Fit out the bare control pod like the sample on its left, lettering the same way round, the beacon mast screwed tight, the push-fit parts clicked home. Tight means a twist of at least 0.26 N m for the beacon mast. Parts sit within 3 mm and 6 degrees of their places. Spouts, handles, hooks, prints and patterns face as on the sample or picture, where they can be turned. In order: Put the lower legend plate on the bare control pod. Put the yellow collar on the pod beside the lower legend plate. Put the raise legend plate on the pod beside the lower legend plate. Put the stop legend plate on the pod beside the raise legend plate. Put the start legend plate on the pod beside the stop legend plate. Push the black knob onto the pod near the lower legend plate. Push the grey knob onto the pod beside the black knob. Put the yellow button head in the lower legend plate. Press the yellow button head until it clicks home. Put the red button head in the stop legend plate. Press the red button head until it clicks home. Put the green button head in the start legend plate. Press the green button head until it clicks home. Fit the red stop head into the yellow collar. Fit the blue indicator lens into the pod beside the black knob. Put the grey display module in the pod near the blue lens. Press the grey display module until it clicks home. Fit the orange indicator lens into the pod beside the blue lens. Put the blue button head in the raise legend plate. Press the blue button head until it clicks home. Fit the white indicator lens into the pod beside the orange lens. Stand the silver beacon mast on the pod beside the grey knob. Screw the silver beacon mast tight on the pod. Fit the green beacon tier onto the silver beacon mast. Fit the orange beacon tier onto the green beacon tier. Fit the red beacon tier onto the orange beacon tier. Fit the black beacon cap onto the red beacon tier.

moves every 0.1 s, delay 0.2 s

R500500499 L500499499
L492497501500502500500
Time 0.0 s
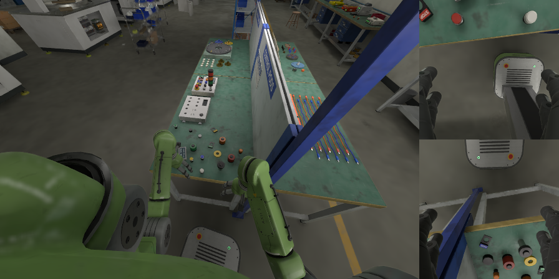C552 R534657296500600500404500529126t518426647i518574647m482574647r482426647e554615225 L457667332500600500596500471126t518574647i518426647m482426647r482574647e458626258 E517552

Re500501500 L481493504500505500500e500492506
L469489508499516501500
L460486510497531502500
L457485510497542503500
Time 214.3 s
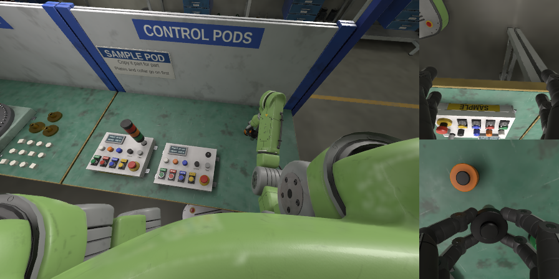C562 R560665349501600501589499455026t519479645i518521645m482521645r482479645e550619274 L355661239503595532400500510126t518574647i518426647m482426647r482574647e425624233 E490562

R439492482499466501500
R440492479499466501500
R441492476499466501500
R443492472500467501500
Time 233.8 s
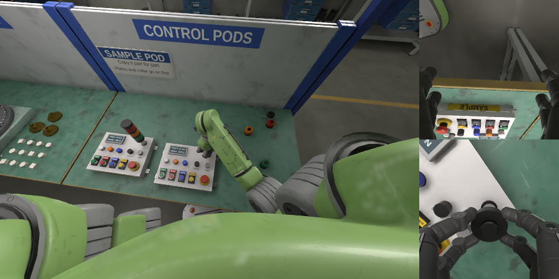C562 R499662324499600500569500573028t519478646i518523646m482521646r482479645e545609261 L355661239503595532400500510126t518574647i518426647m482426647r482574647e425624233 E490562

R501498500500550500500
R501498500500554500500t499522491i500469486m500469486r500529487
R501498500500554500500t499525489i500465483m500466483r500533484
R501498500500554501500t499528486i500461479m500462479r500537480
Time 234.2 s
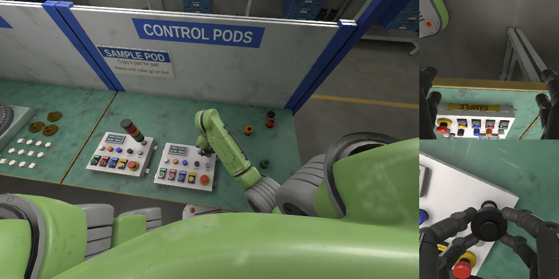C562 R499662324500600500598500521028t519478646i518522646m482521646r482479645e544612262 L355660239503595532400500510126t518574647i518426647m482426647r482574647e425623233 E490562

R501498500500554501500t499529486i500460478m500460478r500538479
R501498500500555500500m500461478
R501498499500555500500
R502498499500554500500
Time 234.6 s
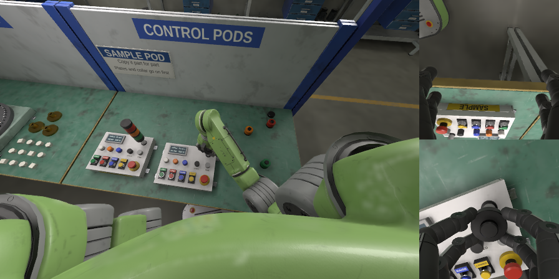C562 R499662324500600500584501446027t519479646i518522646m482521646r482479645e544617263 L355660239503595532400500510126t518574647i518426647m482426647r482574647e425623233 E490562

R502498499500554501500
R502498499500555501500i500461479m500462479r500537480e499504502
R502498499500555500500e499499501
R502498499499554500500
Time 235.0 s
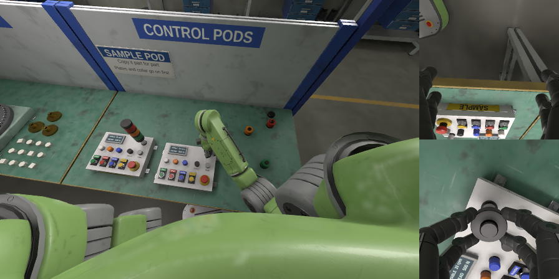C562 R499662324500600501522501402027t519479646i518522646m482521646r482479645e543621263 L355660239503595532400500510126t518574647i518426647m482426647r482574647e425623233 E490562

R502498499500554501500e499500501
R502498499500555501500e500498499
R502498498500555500500
R502498498500554500500e500500500
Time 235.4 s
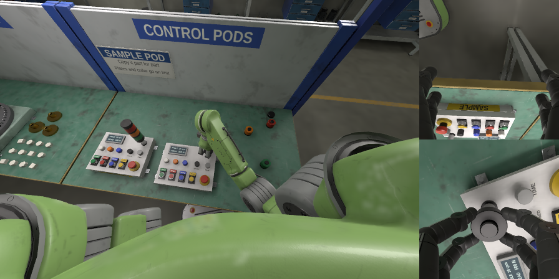C562 R499662324500600500447500415027t519479646i518522646m482521646r482479645e543622264 L355661239503595532400500510126t518574647i518426647m482426647r482574647e425624233 E490562

R502498498500554501500e500498499
R502498498500555501500e501497499
R501498498500555501500e500498500
R501498498500554500500
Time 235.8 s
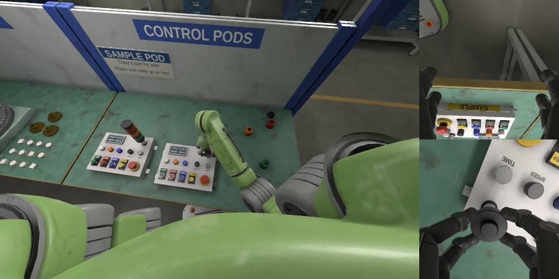C562 R499663324500600500403500477027t519479646i518522646m482521646r482479645e543623264 L355661238503595532400500510126t518574647i518426647m482426647r482574647e425624233 E490562

R501498498500554500500e500500500
R501498498500554501500e500498500
R501497498500555501500e501498499
R501497498500555501500e500500500
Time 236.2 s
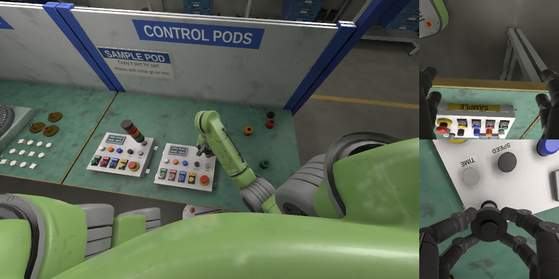C562 R499663324500600500415500552027t519479646i518522646m482521646r482479645e543623264 L355662239503595532400500510126t518574647i518426647m482426647r482574647e425625233 E490562

R501498498500555500500
R501497498500554500500
R500497499500551500500
R500497499500533501500
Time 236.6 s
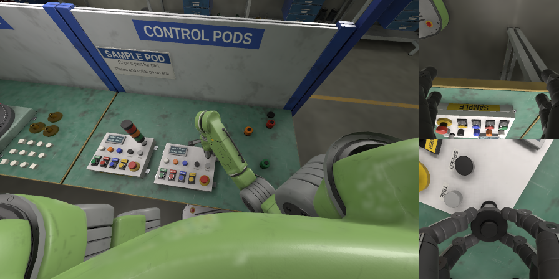C562 R499663324500600500477500597027t519479646i518522646m482521646r482479645e543624264 L355662239503595532400500510126t518574647i518426647m482426647r482574647e425625233 E490562

Rt499528486i501462480m501462479r501536481
hold
R500497499500500500500
Rt499522491i501470486m501470486r501529487
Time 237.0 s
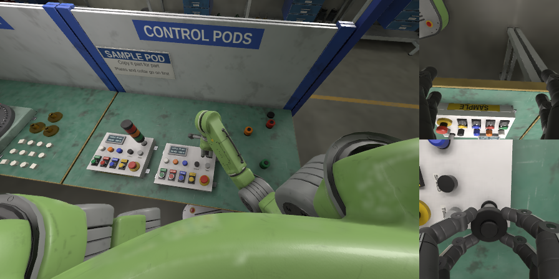C562 R499663324500600500515500599027t519479646i518522646m482521646r482479645e542627265 L355661239503595532400500510126t518574647i518426647m482426647r482574647e425625233 E490562

R500497499500501500500t500508498i500489497m500489497r500510497
R500497499500502500500t500499500i500501500m500500501r500499500
R501498499500501500500t500499500i500501500m500501500
R501498499501496500500t500499499i500501499m500501499r500499499
R501499499500486500500t500498500i500501500m500501499r500499500
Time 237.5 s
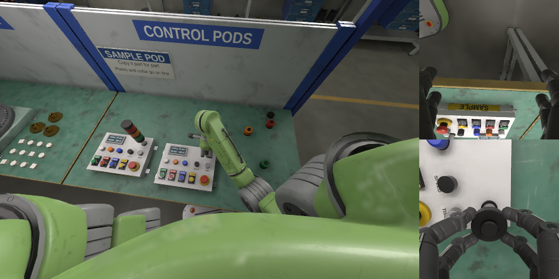C562 R499663324500600500517500598032t519477646i518524646m482523647r482477646e542626265 L355661239503595532400500510126t518574647i518426647m482426647r482574647e425625233 E490562

R501500499500475500500t500495500i500505500m500506499r500495500
R501500499500460500500t499494500i500506500m500507500r500493500
R501500499500447500500t499495500i500505500m500508500
R501500499500441500500i500502500m500503500r500497500
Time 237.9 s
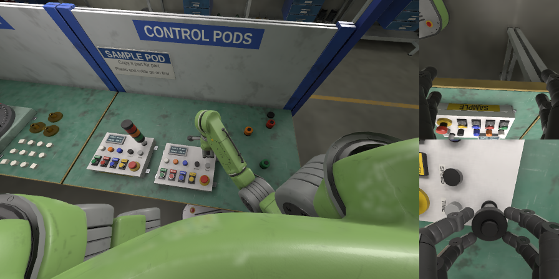C562 R499663324500600500492500600039t519473646i518528646m482527646r482473646e542626265 L355662239503595532400500510126t518574647i518426647m482426647r482574647e425625233 E490562

R501500500500440500500m500501501r500499501
R501500500500440500500
R502500500500440500500
R502500500500440500500t500500501
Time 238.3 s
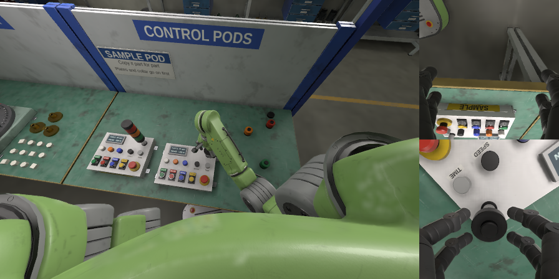C562 R499663324500600500420500561045t518469646i518531646m482532646r482469646e543622264 L355662239503595532400500510126t518574647i518426647m482426647r482574647e425625233 E490562

R501500499500440500500
R501500499500440500500
R501500499500440500500
R501500500500440500500
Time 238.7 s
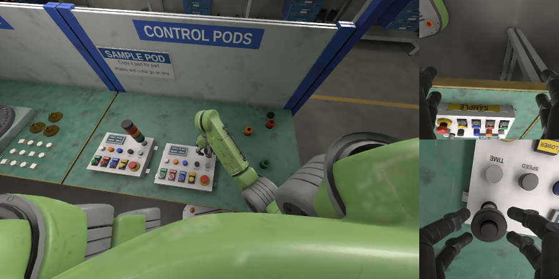C562 R499663324500600500402500479046t518469647i518531646m482532647r482469647e543618263 L355662239503595532400500510126t518574647i518426647m482426647r482574647e425625233 E490562

R501499500501440500500
R501500500501440500500e501499499
R501500499500440500500
R501500499500440500500e500500500
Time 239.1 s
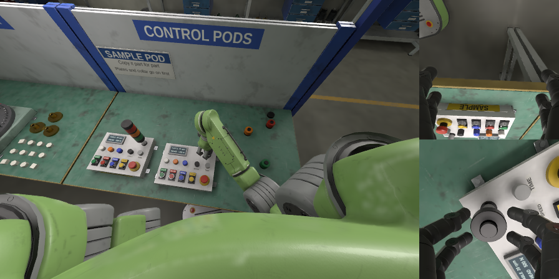C562 R499663324500600500452500412046t518469647i518531646m482531647r482469647e544614263 L355662239503595532400500510126t518574647i518426647m482426647r482574647e425625233 E490562

R501499500500440500500e500501500
R501500500500440500500e500502500
R501500500500439500500e500500500
R501500499500439500500e500500500
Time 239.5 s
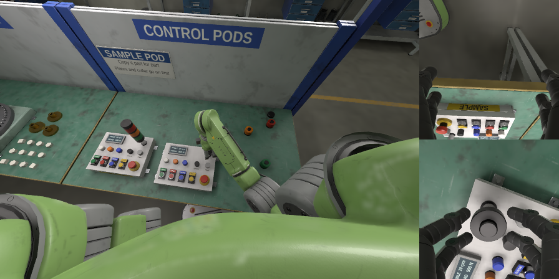C562 R499662324500600500535500406046t518469647i518531646m482531647r482469647e544613263 L355661239503595532400500510126t518574647i518426647m482426647r482574647e425624233 E490562

R501499499500440500500
R502499500500440500500e500499500
R502500500500440500500e500502500
R501500500500440500500e500502500
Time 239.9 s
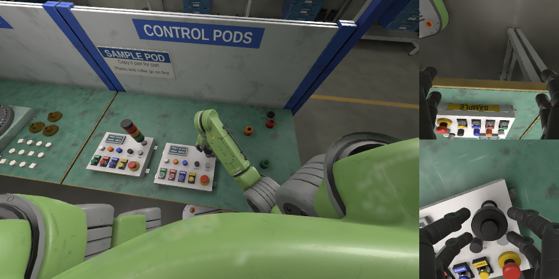C562 R499662324500600500594500466046t518469647i518531646m482531647r482469647e544613262 L355661239503595532400500510126t518574647i518426647m482426647r482574647e425624233 E490562

R501500500500440500500e500499500
R501500500500440500500e500498500
R501500499500444500500e500499500
R501499499500463500500
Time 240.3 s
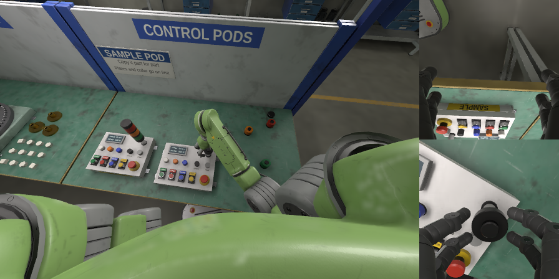C562 R499662324500600500587499550046t518469647i518531646m482531647r482469647e544613262 L355660239503595532400500510126t518574647i518426647m482426647r482574647e425624233 E490562

hold
hold
hold
hold
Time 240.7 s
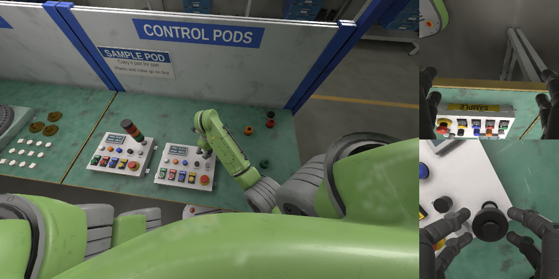C562 R499662324500600500558499582046t518469647i518531646m482531647r482469647e544612262 L355660239503595532400500510126t518574647i518426647m482426647r482574647e425624233 E490562

R501501500
R502502500
hold
R501500500
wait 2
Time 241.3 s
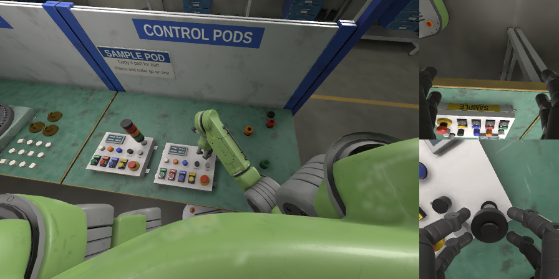C562 R499662324500600500558499581046t518469647i518531646m482531647r482469647e544613262 L355660239503595532400500510126t518574647i518426647m482426647r482574647e425624233 E490562

Rt500503500i500498501m500497500r500503500
Rt500509500i500492501m500491500r500509500
Rt500506500i500495500m500494500r500505500
Rt500510497i500486496m500485496r500514496
Rt500522491i500469487m500469487r500531487
Rt500532484i500456476m500456475r500543476
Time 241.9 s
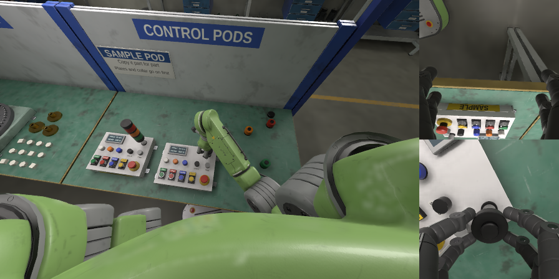C562 R499662324500600500558499581033t518476647i518525647m482525647r482475647e544613262 L355660239503595532400500510126t518574647i518426647m482426647r482574647e425624233 E490562

R501499500500502500500t500533483i500456474m500455473r500544474
R501498500500513500500i500457475m500456474r500543475
R501498499500527501500t499530485i500459476m500457475r500542476
R501498500500542501500t498528485i500460477m500458476r500540477
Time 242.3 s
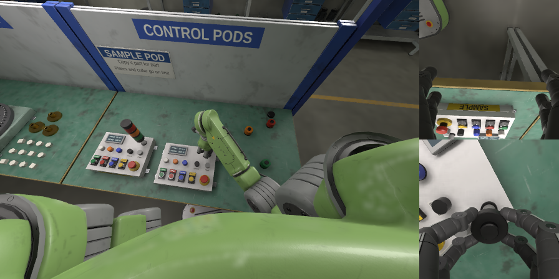C562 R499663324501600500560500580025t520480645i518521645m482522646r482479645e544613262 L355660239503595532400500510126t518574647i518426647m482426647r482574647e425624233 E490562

R501498500500551500500t498527487i500461479m500459478r500539479
R501498499500555500500m500460478
R501498499501556500500t499527487i500462480m500461479r500538479
R501498499500556500500t499526487r500538480
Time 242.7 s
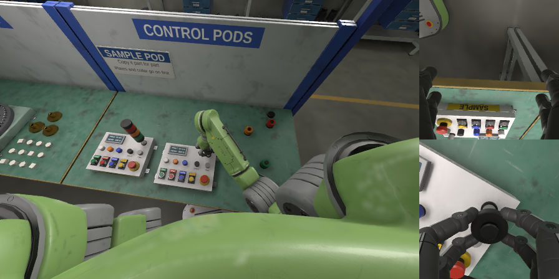C562 R499663324500600500595500530025t519480645i518521645m482522646r482479645e543616263 L355660239503595532400500510126t518574647i518426647m482426647r482574647e425624233 E490562

R501498499500556500500
R501498499500556501500
R501498499501556500500
R501498499500556500500e499504501
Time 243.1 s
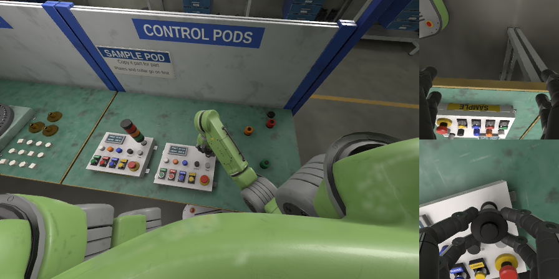C562 R499663324500600500588500452025t520480645i518521645m482522646r482479645e543620264 L355660239503595532400500510126t518574647i518426647m482426647r482574647e425624233 E490562

R501498499500557500500t498526488i501463481r501537480e500499500
R501498499500557500500e500498500
R501498499501556500500e500499500
R501498499501556500500e500499500
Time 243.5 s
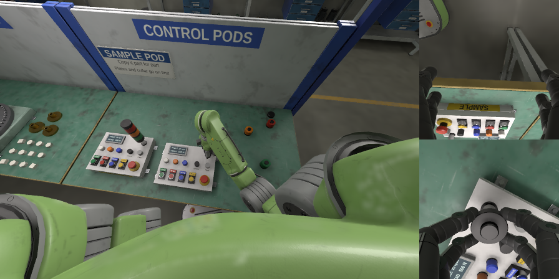C562 R499663324500600500526500404026t520480645i518521645m482522646r482479645e542622264 L355661239503595532400500510126t518574647i518426647m482426647r482574647e425624233 E490562

R501498499500556500500i501463481m501462480r501537481
R501498499500556500500e499500501
R500498499500556500500e500499500
R500498499500557500500e500499500
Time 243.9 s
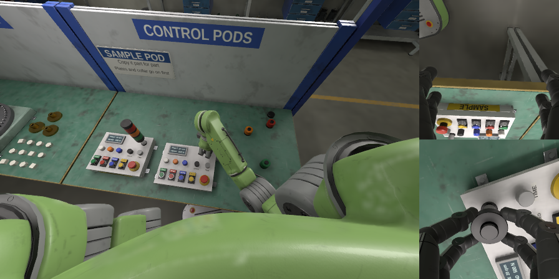C562 R499663324500600500449500414026t519480646i518521645m482522646r482479645e542623264 L355661239503595532400500510126t518574647i518426647m482426647r482574647e425624233 E490562

R501498499500557501500t499526488i501464482m501462481r501537481e500499500
R501498499501556500500e500499500
R500498499500556500500e500499500
R500498500500556500500t498525488i501464482m501462481r501536481e499499501
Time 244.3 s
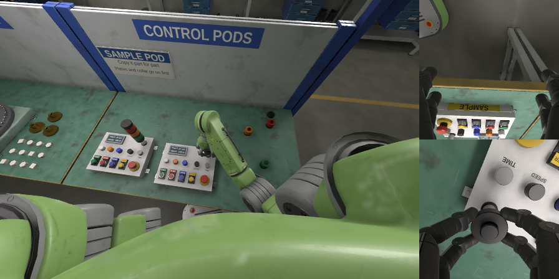C562 R499663324500600500403500477026t519480646i518521645m482522646r482479645e542623264 L355661239503595532400500510126t518574647i518426647m482426647r482574647e425624233 E490562

R501498500500557501500i501465482m501463481r501536481e500499500
R501498500500556500500i501465482m501463481r501536481e500499500
R501498500500556500500i501464482m501463481r501537481e500499500
R501498500500556500500i501464482m501462480r501537481
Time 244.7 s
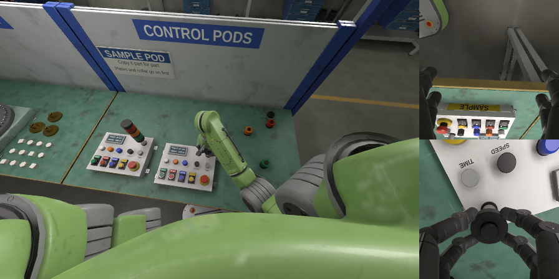C562 R499663324500600500416500554026t519479646i518521645m482522646r482479645e542623264 L355661239503595532400500510126t518574647i518426647m482426647r482574647e425624233 E490562

R501498500501556500500i501464482m501462480r501537481e499504501
R501498500501556500500i501464482m501462480r501537481
R501498499500553500500i501464482m501462481r501537481
R501498500500534501500i501464482m501462480r501537481
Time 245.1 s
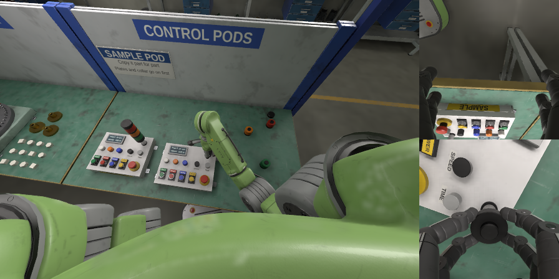C562 R499663324501600500480500598026t519479646i518521645m482522646r482479646e542624264 L355661239503595532400500510126t518574647i518426647m482426647r482574647e425624233 E490562

R501498500500514501500i501464482m501462480r501537481
Ri502465482m502462480r502537481
Ri502464482m502462480r502537481
Rt499520492i501472488m501470487r501529487
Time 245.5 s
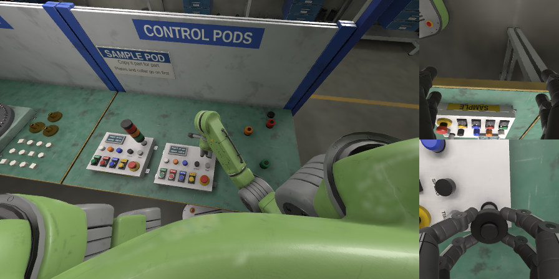C562 R499663324500600500521500598026t519479646i518521645m482522646r482479646e542627265 L355661239503595532400500510126t518574647i518426647m482426647r482574647e425624233 E490562

R501497499500501500500t500507498i500490497m500489497r500510497
R501498499500502500500t500499500i500501500m500501500r500500501
R501498499500501500500t500499500r500499500
R501498499500496500500t500499500i500501500m500501500r500499500
R501499500500486500500t500499499i500501499m500501499r500498499
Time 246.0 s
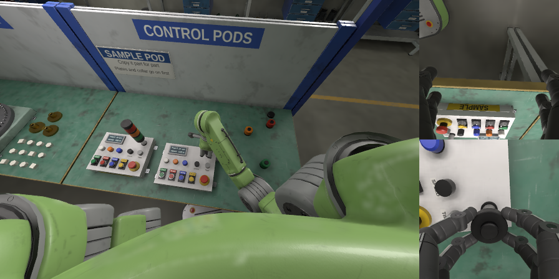C562 R499663324500600500523500597030t519477646i518523646m482524647r482477647e542626265 L355661239503595532400500510126t518574647i518426647m482426647r482574647e425624233 E490562

R501500500500475500500t499495500i500505500m500505500r500495500
R501500499500460500500t499492500i500507500m500507500r500494500
R502500499500448500500i500505501r500494500
R502500499500442500500t500497500m500503500r500497500
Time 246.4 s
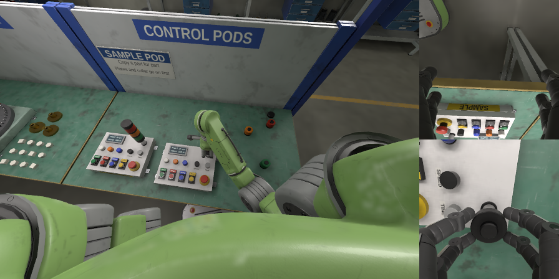C562 R499663324500600500497500600037t519474646i518527646m482527646r482473646e542626265 L355661239503595532400500510126t518574647i518426647m482426647r482574647e425624233 E490562

R501499500500441500500
R501499500500441500500
R501500499500441500500
R501500499500440500500
